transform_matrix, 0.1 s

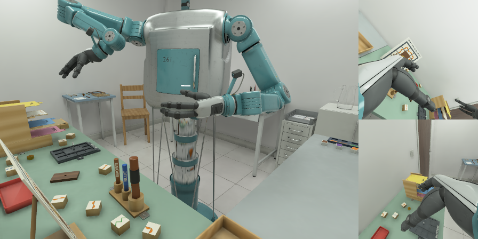R 373 -347 358, 66 -21 -72, -30 -95 0, 96, tips 15 -12 123, 21 106 124, 4 106 125. L 414 126 307, -2 -99 12, -97 5 23, 96, tips 15 12 123, 24 -105 124, 6 -106 125. Base. Camera 936 365 417, -88 -38 -28, -40 92 1
right matrix: 0.686 -0.303 0.661 0.373 -0.218 -0.953 -0.211 -0.347 0.694 0.000 -0.720 0.358; gripper: 0.096; thumb: 0.015 -0.012 0.123; index: 0.021 0.106 0.124; middle: 0.004 0.106 0.125
left matrix: 0.237 -0.971 -0.024 0.414 0.111 0.052 -0.992 0.126 0.965 0.233 0.120 0.307; gripper: 0.096; thumb: 0.015 0.012 0.123; index: 0.024 -0.105 0.124; middle: 0.006 -0.106 0.125
base: 0.000 0.000 0.000

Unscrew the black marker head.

right matrix: 0.685 -0.304 0.662 0.372 -0.218 -0.953 -0.212 -0.346 0.695 0.001 -0.719 0.359
left matrix: 0.236 -0.971 -0.024 0.413 0.111 0.051 -0.992 0.127 0.965 0.232 0.120 0.307; index: 0.023 -0.105 0.124
base: 0.041 -0.026 -0.057
